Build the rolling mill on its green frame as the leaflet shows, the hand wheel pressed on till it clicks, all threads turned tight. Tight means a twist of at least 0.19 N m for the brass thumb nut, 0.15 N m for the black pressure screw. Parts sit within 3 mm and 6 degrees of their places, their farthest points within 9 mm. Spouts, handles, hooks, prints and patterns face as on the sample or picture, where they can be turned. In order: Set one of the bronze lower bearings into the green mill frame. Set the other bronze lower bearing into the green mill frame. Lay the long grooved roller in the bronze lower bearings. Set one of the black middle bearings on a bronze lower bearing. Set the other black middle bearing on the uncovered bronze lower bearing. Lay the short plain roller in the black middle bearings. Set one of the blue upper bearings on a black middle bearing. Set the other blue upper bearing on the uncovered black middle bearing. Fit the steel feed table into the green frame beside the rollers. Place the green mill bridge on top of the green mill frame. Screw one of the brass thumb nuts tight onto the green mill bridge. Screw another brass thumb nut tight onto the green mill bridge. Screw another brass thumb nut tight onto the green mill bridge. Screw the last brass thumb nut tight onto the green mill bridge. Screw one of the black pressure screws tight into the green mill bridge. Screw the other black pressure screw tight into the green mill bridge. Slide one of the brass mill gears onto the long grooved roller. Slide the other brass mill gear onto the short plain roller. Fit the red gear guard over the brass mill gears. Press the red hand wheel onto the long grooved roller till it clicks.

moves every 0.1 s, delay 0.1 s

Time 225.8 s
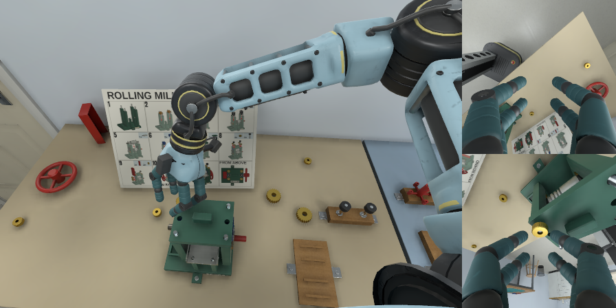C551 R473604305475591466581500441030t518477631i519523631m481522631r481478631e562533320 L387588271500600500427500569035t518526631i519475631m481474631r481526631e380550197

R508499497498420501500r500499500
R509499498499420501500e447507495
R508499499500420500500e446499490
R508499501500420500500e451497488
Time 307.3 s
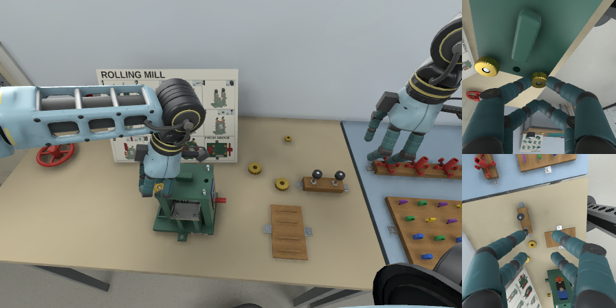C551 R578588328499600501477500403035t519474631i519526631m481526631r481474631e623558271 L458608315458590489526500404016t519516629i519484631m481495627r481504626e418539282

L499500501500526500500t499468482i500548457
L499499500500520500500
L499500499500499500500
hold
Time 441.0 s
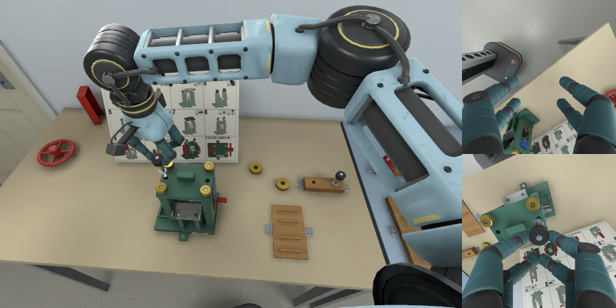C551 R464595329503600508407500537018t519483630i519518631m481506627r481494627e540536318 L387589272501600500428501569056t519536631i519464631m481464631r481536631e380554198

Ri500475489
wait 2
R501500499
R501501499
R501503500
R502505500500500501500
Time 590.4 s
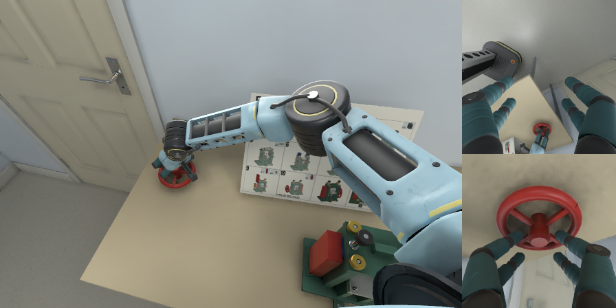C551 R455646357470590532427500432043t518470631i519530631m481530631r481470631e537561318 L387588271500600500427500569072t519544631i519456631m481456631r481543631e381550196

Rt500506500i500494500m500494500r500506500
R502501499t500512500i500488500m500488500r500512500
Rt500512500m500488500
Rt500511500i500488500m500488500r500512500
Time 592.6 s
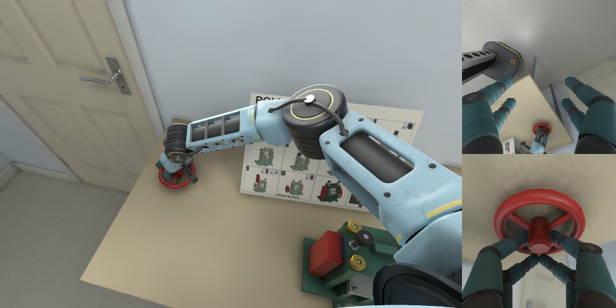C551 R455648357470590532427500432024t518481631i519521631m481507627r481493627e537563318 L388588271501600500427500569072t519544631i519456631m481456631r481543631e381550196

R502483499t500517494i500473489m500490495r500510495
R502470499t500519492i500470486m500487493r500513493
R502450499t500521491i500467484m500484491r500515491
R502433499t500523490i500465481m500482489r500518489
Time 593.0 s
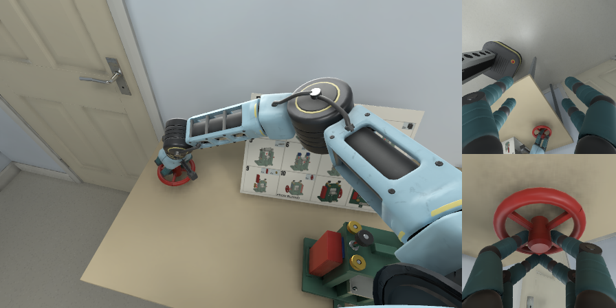C551 R456642357470590532427500432023t519482631i519520631m481506626r481494627e538560318 L388588271501600500427500569072t519544631i519456631m481456631r481543631e381550196

R502420498e514457505
R502414498e514455502
R502412498e511458500
R501413498e509460497
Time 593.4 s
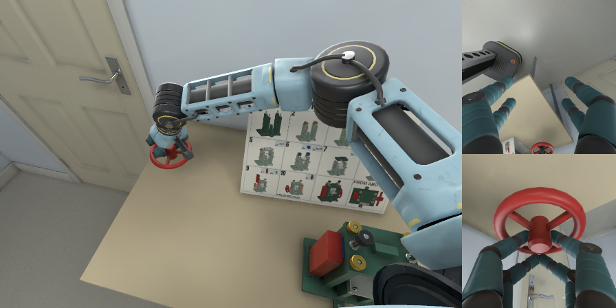C551 R456618357470590533426500432022t519482631i519520631m481505626r481495626e543547320 L388588271501600500427500569072t519544631i519456631m481456631r481543631e381550196

R501421498
R501434498
R502456498
R502475499
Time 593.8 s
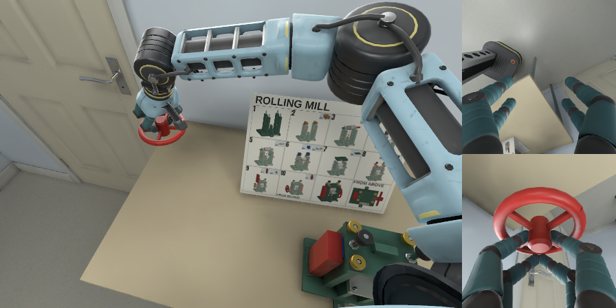C551 R456595357470590532427500432022t519482631i519520631m481505626r481495626e546536320 L388588271501600500427500569072t519544631i519456631m481456631r481543631e381550196

hold
hold
hold
hold
hold
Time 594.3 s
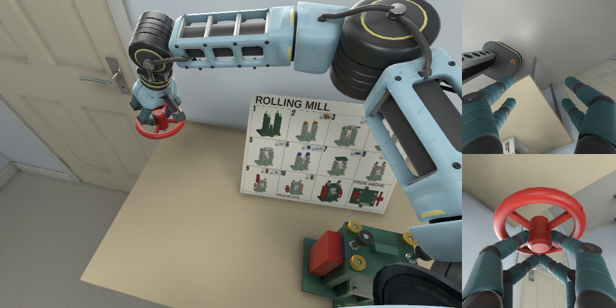C551 R456591357470590532427500432022t519482631i519520631m481505626r481495626e546534319 L388588271501600500427500569072t519544631i519456631m481456631r481543631e381550196

hold
hold
R502499498
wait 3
Rt500522490i501465481 B500500499
Ri501465480 B497499492
Ri501465480 B492498479
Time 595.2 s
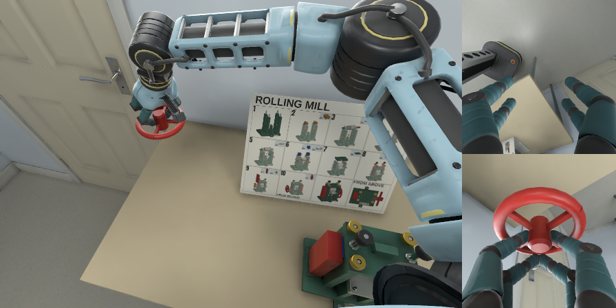C551 R456591357470590532427500432022t519482631i519520631m481505626r481495626e546534319 L388588271501600500427500569072t519544631i519456631m481456631r481543631e381550196

Ri501465480 B485497464
Ri501465481 B480496451
Ri501465481 B476495440
Ri501465481 B473494432
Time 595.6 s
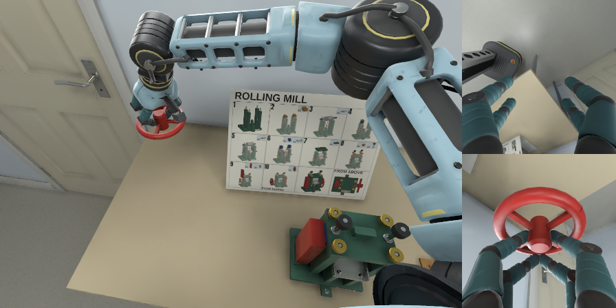C551 R456591356470590532427500432022t519482631i519520631m481505626r481495626e548533318 L388588270501600500427500569072t519544631i519456631m481456631r481543631e381550195

Ri501465481 B471494428
Ri501465481 B471494428
Ri502465480 B472494430
Ri502465480 B475495436
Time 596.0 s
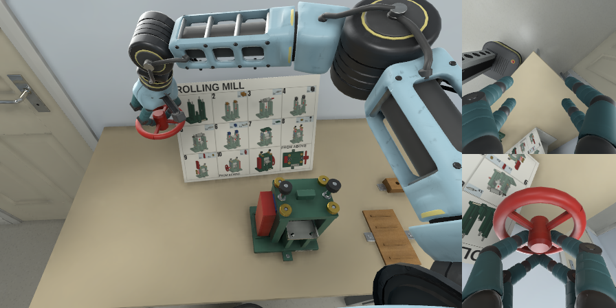C551 R456591356470590532427500432022t519482631i519520631m481505626r481495626e546534319 L387588271500600500427500569072t519544631i519456631m481456631r481543631e380550196

Ri502465480 B479496445
Ri502465480 B483496457
Ri502465481 B488497470
Ri502465481 B494499485
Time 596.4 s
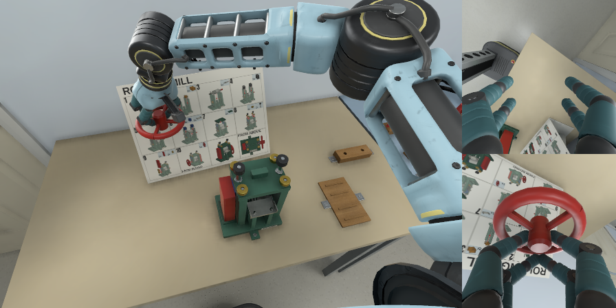C551 R455591357470590532427500432022t519482631i519520631m481505626r481495626e546534320 L387588271500600500427500569072t519544631i519456631m481456631r481543631e380550197

Rt499522490i502465480
Ri502465480
Ri502465480
Ri502465480
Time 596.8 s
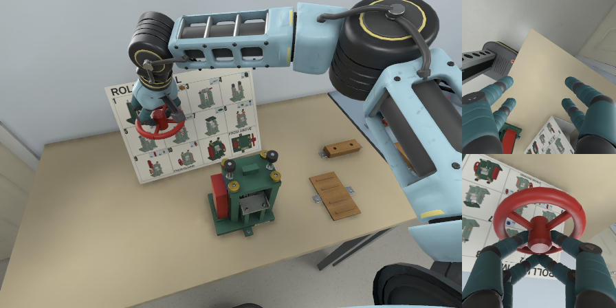C551 R455591357470590532427500432022t518482631i519520631m481505626r481495626e546534319 L387588271501600500427500569072t519544631i519456631m481456631r481543631e380550196

Ri502465480
Ri502465480
Ri502465480
Ri502465480
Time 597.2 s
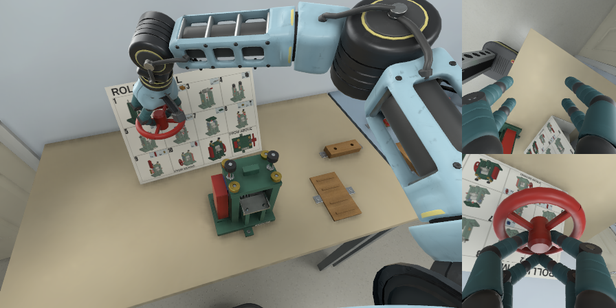C551 R456591357470590532427500432022t518482631i519520631m481505626r481495626e546534319 L388588271500600500427500569072t519544631i519456631m481456631r481543631e380550196

Ri502465480
Ri502465480
Ri502465480
Ri502465480
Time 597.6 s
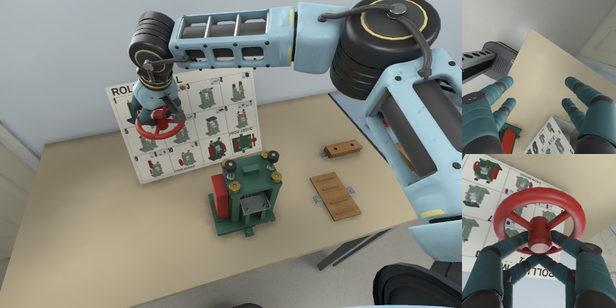C551 R456591357470590532427500432022t518482631i519520631m481505626r481495626e547534319 L388588271501600500427500569072t519544631i519456631m481456631r481543631e381550196

Ri502465480
R506499501499501501500i502465480
R519501507496505506500i502465480
R536503514493509511500i502465480
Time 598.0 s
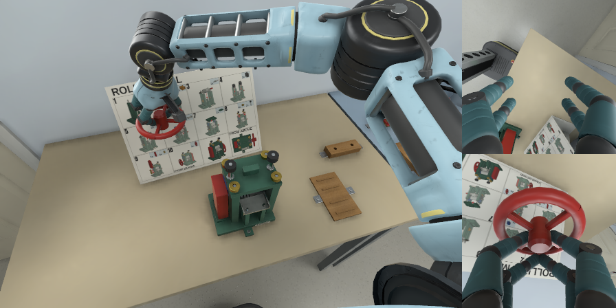C551 R456591357470590532426499433022t518482631i519520631m481505626r481495626e547534319 L388588271501600500427500569072t519544631i519456631m481456631r481543631e381550196

R556506523489514517500i502465480
R571508528485518522500i502465480
R580509527483520524500i502465480
R584509522481521525500i501465480
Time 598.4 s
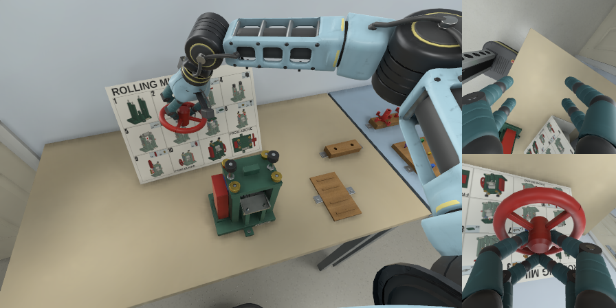C551 R472594364457587526419477446022t518482631i519520631m481505626r481495626e564538321 L388588271501600500427500569072t519544631i519456631m481456631r481543631e381550196

R586507515480521525500i501465480
R587505507479521525500i501465480
R588504499477520524500i501465481
R587506491476519524500i501465481
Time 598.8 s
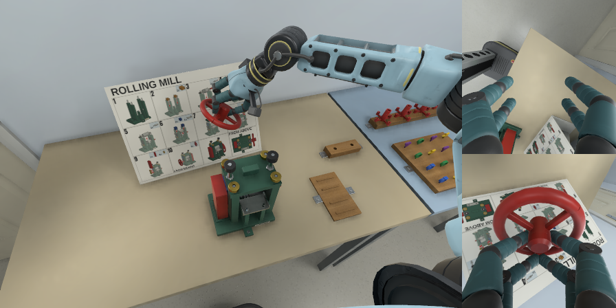C551 R498596369440577520421445473022t518482631i519520631m481505626r481495626e590547314 L387588271501600500427500569072t519544631i519456631m481456631r481543631e380550196

R585512484474518524500i501465481
R580521477473517524500i501465480
R572533471471516523500
R564544467470514523500
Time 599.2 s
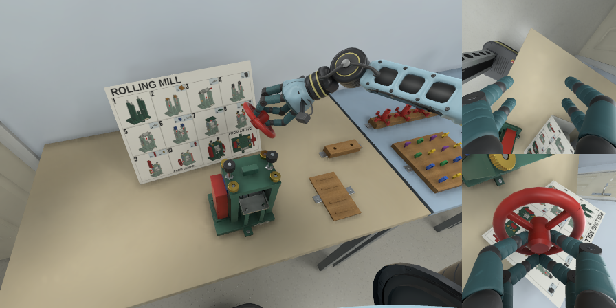C551 R524601365425565513436424507022t518482631i519520631m481505626r481495626e609553299 L387588271501600500427500569072t519544631i519456631m481456631r481543631e380550196

R556553464470513522500
R550558462470512522500
R546562461470512521500
R541562461472511520500
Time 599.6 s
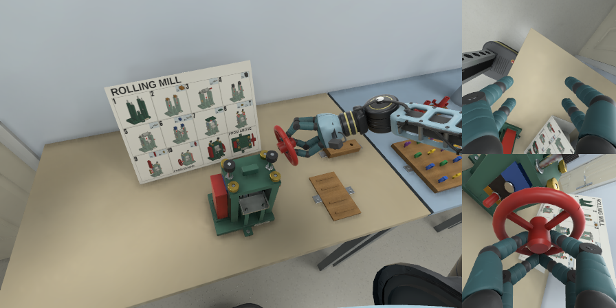C551 R542617354412548506458419542022t518481631i519519630m481505626r481495626e617557288 L387588271500600500427500569072t519544631i519456631m481456631r481543631e380550196

R530558464476510517500
R515550469481507513500e491520509
R500536478488505508500
R491522486
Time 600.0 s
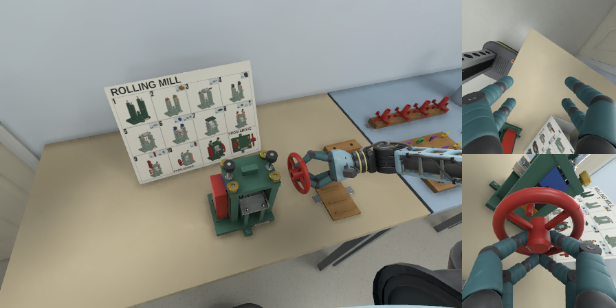C551 R550635343406533504478427565022t517481631i519519630m481505626r481495626e616563287 L387588271500600500427500569072t518544631i519456631m481456631r481543631e379550196

R490511492
R493504495499500500500
hold
hold
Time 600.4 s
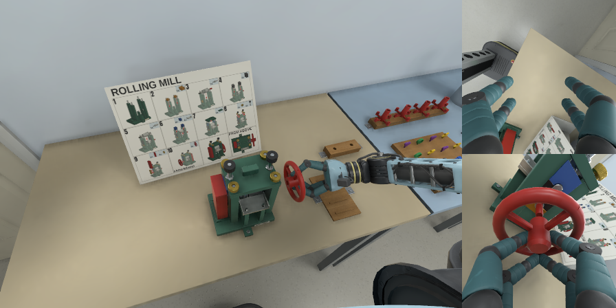C551 R548640341405531505480429568022t517481631i519519630m481505626r481495626e615566289 L387588271500600500427500569072t519544631i519456631m481456631r481543631e380550196

R500498499
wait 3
R499498499
hold
R499498499
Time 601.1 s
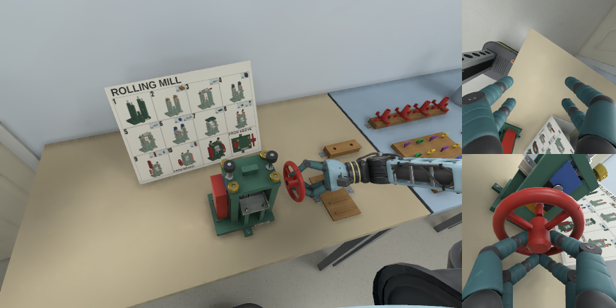C551 R548640341405531505480429568022t517481631i519519630m481505626r481495626e614566289 L387588271500600500427500569072t519544631i519456631m481456631r481543631e380550196

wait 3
R499499499
R498499499
R496499499499499501500
R494499498
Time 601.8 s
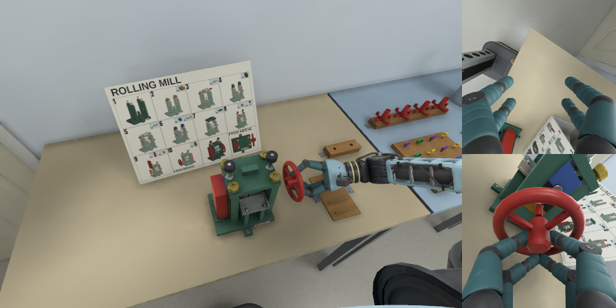C551 R547640341405531505480429568022t517481631i519519630m481505626r481495626e614566289 L387588271500600500427500569072t519544631i519456631m481456631r481543631e380550196

R493499498498498501500
R492499498
R492500498498499501500
R492500498499499501500
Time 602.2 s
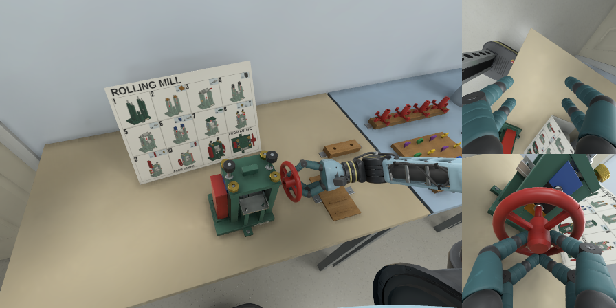C551 R545640341405530503480430569022t517481631i519519630m481505626r481495626e614566290 L387588271500600500427500569072t518544631i519456631m481456631r481543631e380550196

R493499497499499501500
R493499497
R493499497
R492499497
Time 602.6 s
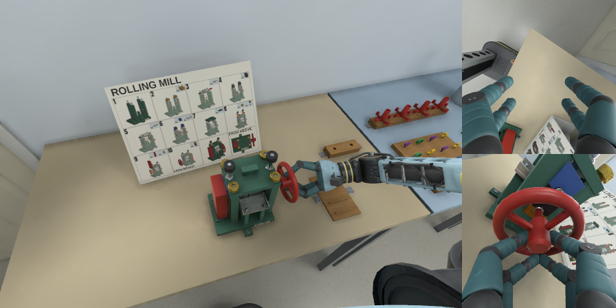C551 R543640340404530501480431569022t517481631i519519630m481505626r481495626e613567291 L387588271500600500427500569072t519544631i519456631m481456631r481543631e380550196

R492499496
R492498496t501522490i499466481
R493498496
R493498497
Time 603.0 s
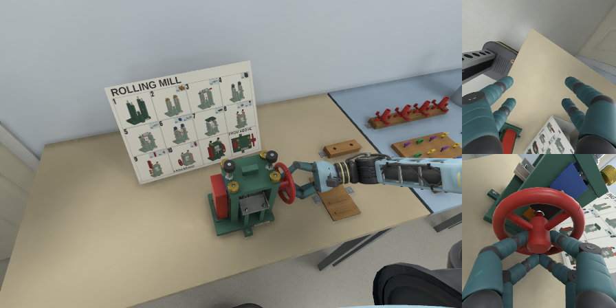C551 R540640339404529501480431569022t518481631i519519630m481505626r481495626e613567291 L387588271500600500427500569072t519544631i519456631m481456631r481543631e380550196

R493499497
R493499497
R493499497
R493498497
